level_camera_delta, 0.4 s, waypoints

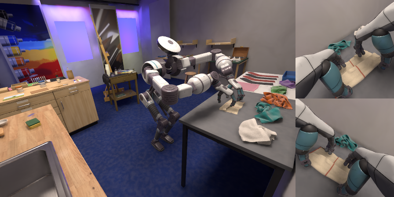R 622 556 1039, 10 99 8, 71 -2 -70, 74, tips 22 11 153, 30 105 154, 6 105 155. L 722 553 1114, -11 99 -9, -48 3 88, 75, tips 21 -10 153, 30 -105 155, 5 -106 154. Base. Camera 1407, -3 41 91, 100 8 0

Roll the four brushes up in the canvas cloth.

R502528499501497499501t500500500i500500500m500499499 L499530501500495499501t500500500i500500500m500500500
